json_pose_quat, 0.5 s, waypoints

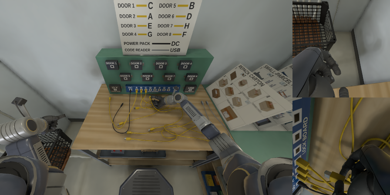R 606 -24 84, 32 95 -1, 15 -6 -99, 2, tips 19 34 107, 18 57 109, 7 45 62, -10 43 56, -22 41 51. L 388 471 174, 72 -22 -66, 9 -91 41, 14, tips 17 -26 107, 17 -67 108, 6 -44 74, -10 -40 66, -21 -39 60. Base. Head 0 48. Camera 112 1 646, 67 0 -74, 1 -100 0
{"right": {"position": [0.606, -0.024, 0.084], "rotation": [0.682, -0.709, 0.057, -0.168], "gripper": 0.002, "thumb": [0.019, 0.034, 0.107], "index": [0.018, 0.057, 0.109], "middle": [0.007, 0.045, 0.062], "ring": [-0.010, 0.043, 0.056], "little": [-0.022, 0.041, 0.051]}, "left": {"position": [0.388, 0.471, 0.174], "rotation": [0.175, 0.903, 0.125, 0.372], "gripper": 0.014, "thumb": [0.017, -0.026, 0.107], "index": [0.017, -0.067, 0.108], "middle": [0.006, -0.044, 0.074], "ring": [-0.010, -0.040, 0.066], "little": [-0.021, -0.039, 0.060]}, "base": [0.000, 0.000, 0.000], "head": [0.006, 0.834]}

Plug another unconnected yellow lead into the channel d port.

{"right": {"position": [0.648, -0.023, 0.080], "rotation": [0.694, -0.672, 0.190, -0.173], "gripper": 0.000, "thumb": [0.019, 0.045, 0.101], "index": [0.021, 0.045, 0.101], "middle": [0.007, 0.046, 0.061], "little": [-0.022, 0.042, 0.050]}, "left": {"ring": [-0.010, -0.041, 0.066], "little": [-0.021, -0.039, 0.059]}}
